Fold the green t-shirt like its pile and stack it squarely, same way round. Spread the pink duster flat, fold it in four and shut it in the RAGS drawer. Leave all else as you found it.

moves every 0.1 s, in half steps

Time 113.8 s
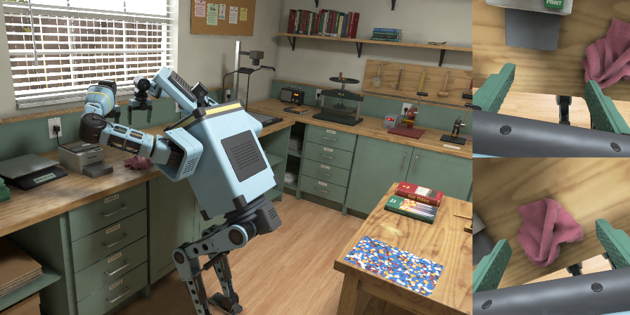C520 R381632726490599508576502565099e450598758 L356631673494600505566500575082e367605599

R514502503496526500500 L501502512500512500500
R514502503496526500497 L501504512502512500497
R514504503496528500500 L501504512500512500500
R514504501496528500497 L499504512500514500500
R514504503496528500500 L499504512500514500500
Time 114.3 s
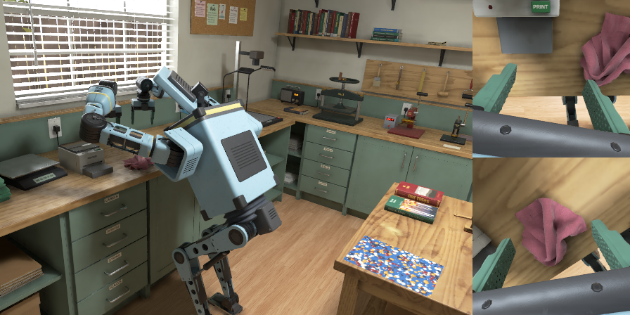C520 R384632727492599507590505543090e452598761 L356632676495600506575500566079e366606601

R514504503496530500496 L501504512500514498495
R514504501496530498500 L501504512500514498500
R516504501496530498496 L501504514500514500500
R514506503498532500500 L501506514500516500500
R514506503498532500496 L503506514500516500496
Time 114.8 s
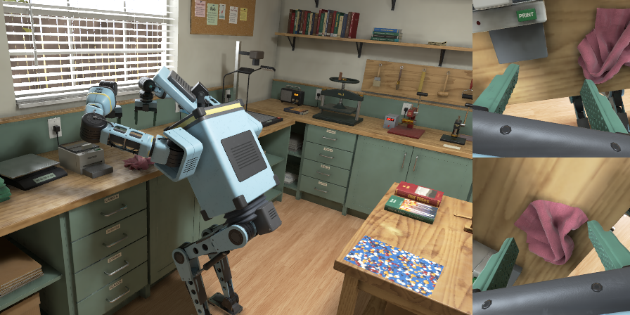C520 R389634727494600506599505515082e454598764 L356634680497600507583499555074e365607605

R514506501496532500500 L501506514502516500500
R514506499496532500497 L501506514502516500500
R514506499496532500500e513494509 L503506514500516500500e499496510
R514506499496534500496e513492509 L503506514500516500495
R514506501496534500500 L501506514500516500500
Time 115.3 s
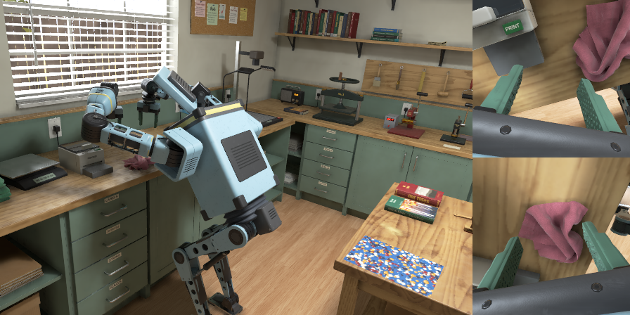C520 R392635727495600504598506483071e457597767 L357635684498600508591499542065e365607607

R512508499496534500495 L501510514500516500500
R510508499496534500500 L501510516500516500500
R512508497496534500496 L503508516500516500495
R512508497494534500500 L503508516500516500500
R510508497494536500496 L501508514500518500500
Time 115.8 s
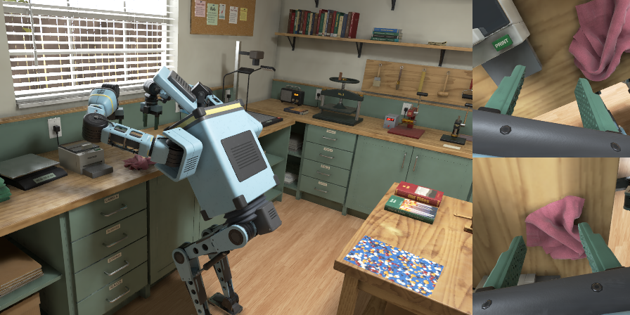C520 R396638727495600501588505452062e459597770 L357638688499600508596499527060e364608611

R510510497496536500500 L501508516500518498500
R510510495496536500496 L503508516500516498495
R508508493496534500500 L503510514500516500500
R506506496496532500500 L503510514502516500500
R504504496498520500500 L501506510502510500500
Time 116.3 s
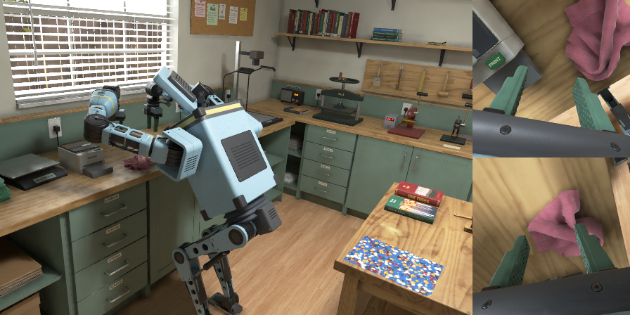C520 R398640725495600499567503426054e461597771 L358640692501600508599498511055e364610615

R502502498500508500500
hold
hold
R504504498500514498500e504494500 L502504506500508500500
R508508495498528498497 L505506512500518502497
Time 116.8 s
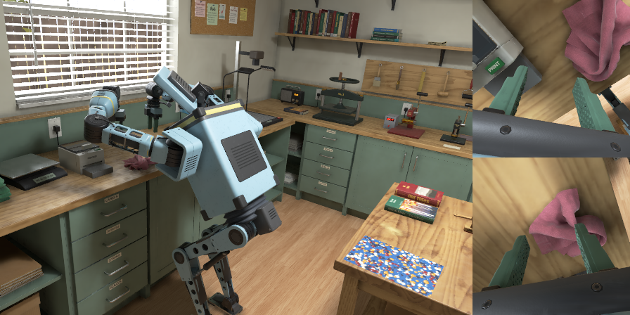C520 R398641725496600499561502421054e461596771 L358641693501600508600498507055e364611616

R508510495498534500500 L505510516500520502500
R508510495500536500500 L503510518502520500500
R508510493500536498500 L503510518502520500500
R505512492500536498496 L503510516502520500496
R505512492500536498500 L503510516502520500500e501500512
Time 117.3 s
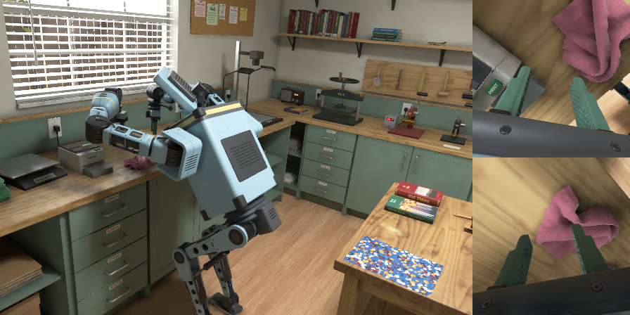C520 R400643723496600500531501405047e462595771 L359643697502600509599499488048e364612619

R508512493498534498500e504488496 L503512516502518500500
R508512493498534500500e506488498 L505512516502518502500
R506512494500534500496 L505512516502518502496
R506514494500534498500 L503514516502518500500
R506514494500534498500 L503514516502518500500
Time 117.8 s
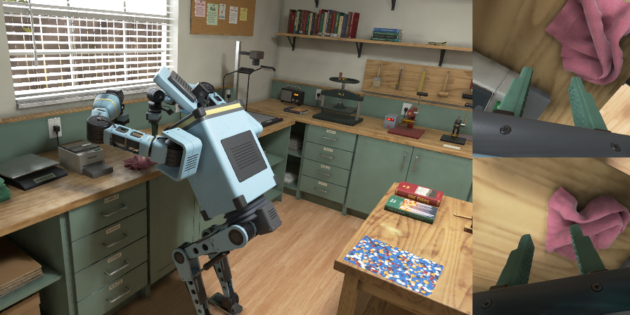C520 R402647721498600500499500400043e462593770 L360647702503599510596500471044e364614622

R506516494500532500500 L505516516502518500500
R506516494500532500497 L505516516502518500497
R506516494500532498500 L503516516502518500500
R504516494498530498500 L503518514500518500500
R504518496498530500500 L505518514500516500500
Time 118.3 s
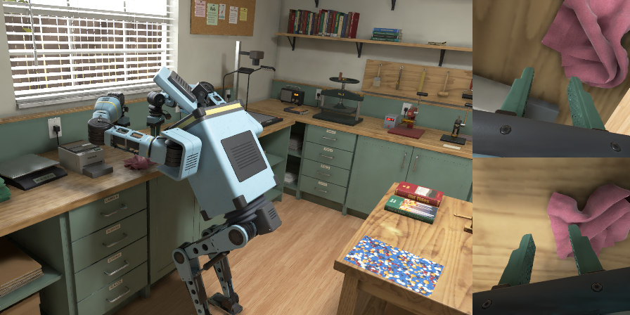C520 R403651719499600500468500405040e462593769 L361651706505599511589500454041e364617626

R504518496500530500497 L505518514502516500497
R504518494500528500500 L503520512502516502500
R504520494500528498500 L503520512502516502500
R502522496500528498500 L505520512502516500500
R502520496500528500497 L505522512502514500497
